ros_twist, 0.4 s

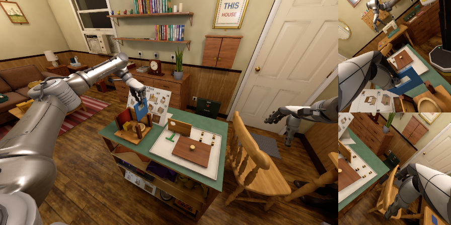R 535 -343 345, 0 0 -100, 100 0 0, 104, tips 9 -10 133, 25 112 135, 7 113 135, -11 113 131. L 705 317 297, 0 -9 -100, 20 97 -9, 0, tips 17 -41 134, 18 -57 135, 7 -49 68, -11 -46 60. Base. Head 11 37. Camera 142 17 680, 78 16 -61, 20 -98 0

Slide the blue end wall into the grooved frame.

right_twist: {linear: {x: 0.000, y: 0.000, z: 0.000}, angular: {x: 0.00, y: 0.00, z: 0.00}}
right_gripper: {position: 0.104}
right_thumb: {thumb_x: 0.000, thumb_y: 0.000, thumb_z: 0.000}
right_index: {index_x: 0.000, index_y: 0.000, index_z: 0.000}
right_middle: {middle_x: 0.000, middle_y: 0.000, middle_z: 0.000}
right_ring: {ring_x: 0.000, ring_y: 0.000, ring_z: 0.000}
left_twist: {linear: {x: 0.001, y: 0.007, z: -0.019}, angular: {x: 0.00, y: 0.00, z: 0.00}}
left_gripper: {position: 0.000}
left_thumb: {thumb_x: 0.000, thumb_y: 0.000, thumb_z: 0.000}
left_index: {index_x: 0.000, index_y: 0.000, index_z: 0.000}
left_middle: {middle_x: 0.000, middle_y: 0.000, middle_z: 0.000}
left_ring: {ring_x: 0.000, ring_y: 0.000, ring_z: 0.000}
cmd_vel: {linear: {x: 0.000, y: 0.000}, angular: {z: 0.000}}
head: {pan: 0.00, tilt: 0.00}
